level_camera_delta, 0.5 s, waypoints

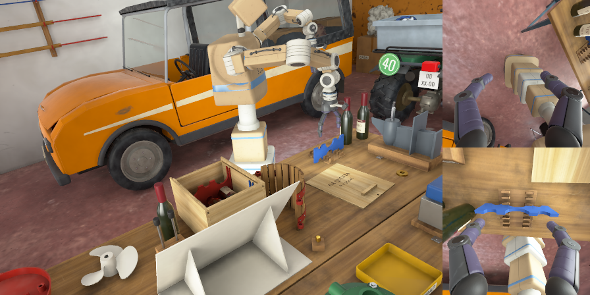R 420 591 1328, 0 100 0, -82 0 -57, 112, tips 0 -65 146, 0 64 147. L 495 439 1876, 2 98 -21, -11 -21 -97, 86, tips 0 52 146, 0 -51 147. Base. Camera 730, -6 42 91, 99 14 0

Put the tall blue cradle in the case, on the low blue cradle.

R497556499499501500500t500500500i500500500 L500500500500500500499t500500500i500499500 B500500500
